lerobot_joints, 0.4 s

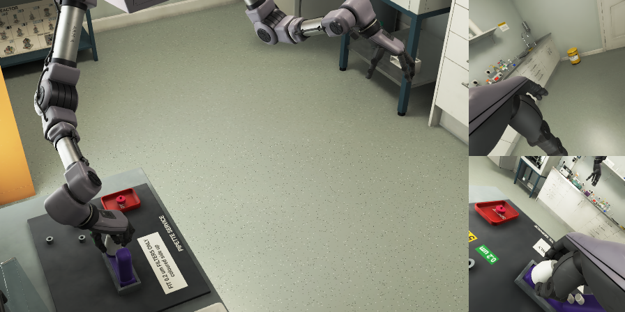R joints 18 34 61 68 -91 -101, 421 -458 852, -1 -1 -100, 11 99 -1, 36, tips 15 19 124, 23 70 125, 5 69 125, -11 40 66, -27 37 59. L joints 19 21 99 4 -78 33, 576 429 1061, 13 -4 -99, -86 -50 -9, 96, tips 15 12 123, 26 -105 124, 5 -106 125, -16 -106 122, -40 -102 103. Torso joints 585. Base. Camera 1515 -968 1990, -61 52 -60, 66 75 -2
{"right_j1.pos": 17.6, "right_j2.pos": 34.0, "right_j3.pos": 61.5, "right_j4.pos": 68.1, "right_j5.pos": -90.7, "right_j6.pos": -101.2, "right_grip.pos": 37, "right_thumb_x.pos": 15.1, "right_thumb_y.pos": 19.2, "right_thumb_z.pos": 124.1, "right_index_x.pos": 22.5, "right_index_y.pos": 70.0, "right_index_z.pos": 125.3, "right_middle_x.pos": 5.0, "right_middle_y.pos": 69.4, "right_middle_z.pos": 125.0, "right_ring_x.pos": -11.3, "right_ring_y.pos": 40.2, "right_ring_z.pos": 65.9, "right_little_x.pos": -27.0, "right_little_y.pos": 37.4, "right_little_z.pos": 59.2, "left_j1.pos": 18.5, "left_j2.pos": 20.5, "left_j3.pos": 98.9, "left_j4.pos": 3.6, "left_j5.pos": -78.1, "left_j6.pos": 32.7, "left_grip.pos": 100, "left_thumb_x.pos": 15.0, "left_thumb_y.pos": 12.0, "left_thumb_z.pos": 123.1, "left_index_x.pos": 25.9, "left_index_y.pos": -105.4, "left_index_z.pos": 124.4, "left_middle_x.pos": 5.0, "left_middle_y.pos": -106.2, "left_middle_z.pos": 125.3, "left_ring_x.pos": -16.1, "left_ring_y.pos": -106.3, "left_ring_z.pos": 121.7, "left_little_x.pos": -39.7, "left_little_y.pos": -102.0, "left_little_z.pos": 103.2, "t1.pos": 585.1, "forward.pos": 0.0, "left.pos": 0.0, "turn_left.pos": 0.0}

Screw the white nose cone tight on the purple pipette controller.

{"right_j1.pos": -5.0, "right_j2.pos": 39.2, "right_j3.pos": 86.6, "right_j4.pos": 64.9, "right_j5.pos": -54.1, "right_j6.pos": -45.6, "right_grip.pos": 18, "right_thumb_x.pos": 20.2, "right_thumb_y.pos": 64.3, "right_thumb_z.pos": 106.0, "right_index_x.pos": 20.4, "right_index_y.pos": 45.1, "right_index_z.pos": 116.4, "right_middle_x.pos": 5.0, "right_middle_y.pos": 45.8, "right_middle_z.pos": 114.7, "right_ring_x.pos": -11.4, "right_ring_y.pos": 40.2, "right_ring_z.pos": 60.6, "right_little_x.pos": -27.0, "right_little_y.pos": 37.4, "right_little_z.pos": 54.9, "left_j1.pos": 18.5, "left_j2.pos": 20.5, "left_j3.pos": 98.8, "left_j4.pos": 3.4, "left_j5.pos": -78.0, "left_j6.pos": 32.6, "left_grip.pos": 100, "left_thumb_x.pos": 15.0, "left_thumb_y.pos": 11.9, "left_thumb_z.pos": 123.1, "left_index_x.pos": 25.9, "left_index_y.pos": -105.4, "left_index_z.pos": 124.4, "left_middle_x.pos": 5.0, "left_middle_y.pos": -106.2, "left_middle_z.pos": 125.3, "left_ring_x.pos": -16.1, "left_ring_y.pos": -106.3, "left_ring_z.pos": 121.7, "left_little_x.pos": -39.7, "left_little_y.pos": -102.0, "left_little_z.pos": 103.2, "t1.pos": 585.1, "forward.pos": 0.0, "left.pos": -0.1, "turn_left.pos": 0.0}
